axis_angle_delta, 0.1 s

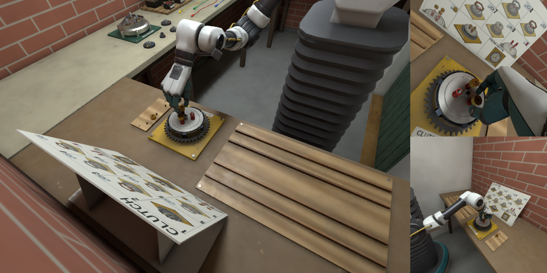R 518 -385 87, 0 -1 -100, 100 -2 0, 13, tips 15 27 124, 15 67 125, 6 43 72, -9 39 64, -21 39 58. Base. Camera 917 -18 558, -53 -38 -76, -52 85 -6

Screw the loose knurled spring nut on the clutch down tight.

position: 0.0 -0.1 0.0; rotation: 0.02 0.01 1.00 27.5; gripper: 1.3; thumb: 0.0 0.0 0.0; index: 0.0 0.0 0.0; middle: 0.0 0.0 0.1; ring: 0.0 0.0 0.1; little: 0.0 0.0 0.1
base: 0.0 0.0 0.0
